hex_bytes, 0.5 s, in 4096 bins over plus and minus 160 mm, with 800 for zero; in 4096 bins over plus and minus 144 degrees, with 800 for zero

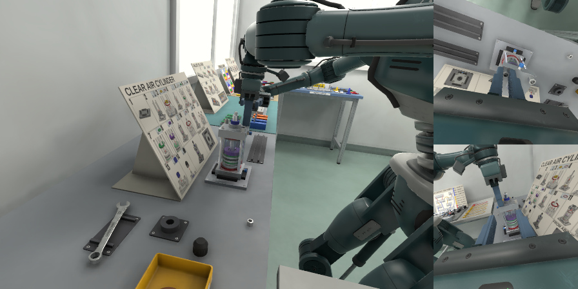R 127 176 856, -32 1 -95, -95 0 32, 40. L 100 194 693, -2 100 0, -15 -1 -99, 12. Base. Camera 1143, 3 37 93, 100 -7 0

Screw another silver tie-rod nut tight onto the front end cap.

800800800800800800A218008018008037FFB79FFF800800800
